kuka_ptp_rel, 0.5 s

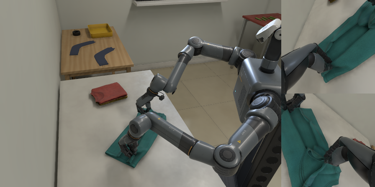R joints 93 36 -96 94 69 -56 70, 610 48 842, -16 -6 -98, 94 28 -17, 0, tips 16 38 124, 24 50 125, 6 50 125, -13 48 121. L joints 44 63 -43 92 70 -71 13, 625 310 816, -26 9 -96, -91 32 28, 0, tips 17 -37 124, 24 -51 125, 6 -49 125, -13 -48 121. Torso joints 555. Base. Camera 464 999 1671, 15 -80 -58, -98 -19 2

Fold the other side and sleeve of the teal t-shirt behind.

R: PTP_REL {A1 -1.37, A2 -2.05, A3 0.02, A4 -3.96, A5 2.33, A6 0.50, A7 -3.93}
L: PTP_REL {A1 2.06, A2 -2.21, A3 -1.57, A4 -3.43, A5 0.32, A6 -2.69, A7 -1.00}
